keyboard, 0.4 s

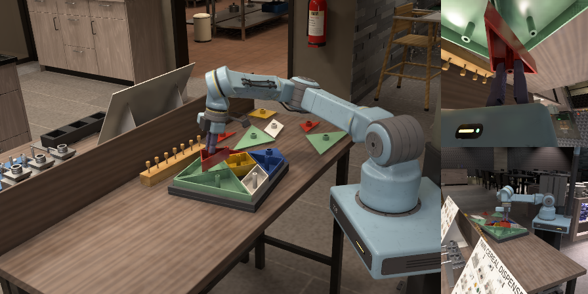R -53 593 1314, -19 98 -9, 46 1 -89, 12. Base. Camera 1530, -2 41 91, 100 4 0

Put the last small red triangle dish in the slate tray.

> d84 f18 w18 q12 x12
